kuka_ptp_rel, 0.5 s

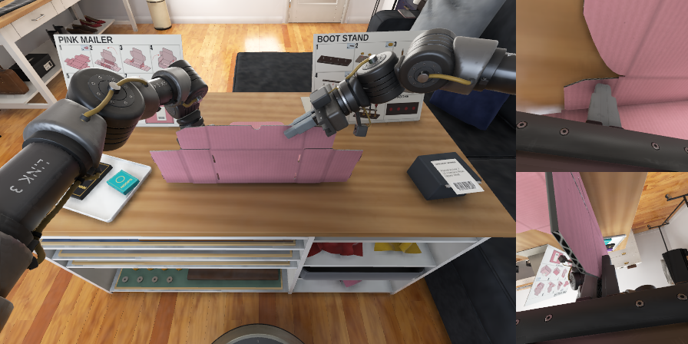R joints 99 38 -102 98 -33 29 77, 557 -76 211, -3 79 -61, -100 0 4, 3. L joints 89 2 -131 35 -65 56 -53, 622 143 17, -28 -29 -91, 0 -95 31, 0. Torso joints 646. Base. Head 0 50. Camera 125 -2 577, 64 0 -77, 0 -100 0

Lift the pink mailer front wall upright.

R: PTP_REL {A1 -4.46, A2 8.23, A3 -1.69, A4 24.25, A5 5.24, A6 -25.11, A7 -5.87}
R: GRIP(0.0)
L: PTP_REL {A1 0.29, A2 0.98, A3 0.01, A4 0.42, A5 0.16, A6 0.53, A7 -0.64}
SET_torso({t1 3.0})
